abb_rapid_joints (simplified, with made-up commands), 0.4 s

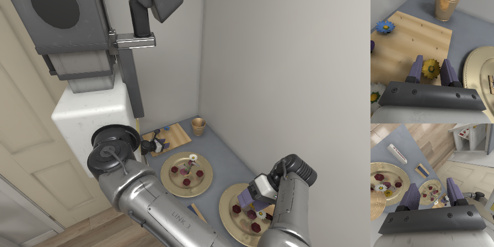R joints 94 58 -103 103 -65 105 -38, 413 -332 409, -58 2 -82, -81 11 58, 60. L joints -41 21 -18 105 100 46 110, 212 320 50, 81 42 -41, 46 -89 0, 41. Torso joints 670. Base. Camera 151 -542 975, 17 73 -66, 97 -23 0
T_ROB_R: MoveAbsJ [93.7,58.4,-102.6,102.9,-64.6,104.9,-38.0], v10, fine, tool0;
T_ROB_R: g_MoveTo 60.3;
T_ROB_L: MoveAbsJ [-41.1,20.9,-17.7,104.9,99.5,46.5,109.7], v10, fine, tool0;
T_ROB_L: g_MoveTo 40.6;
Set_torso [669.8];
Set_base [0.0,0.0,0.0];

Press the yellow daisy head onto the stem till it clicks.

T_ROB_L: MoveAbsJ [-41.7,21.0,-17.4,106.2,100.2,46.6,108.7], v20, fine, tool0;
T_ROB_L: g_MoveTo 40.2;
Set_base [0.1,0.1,0.0];
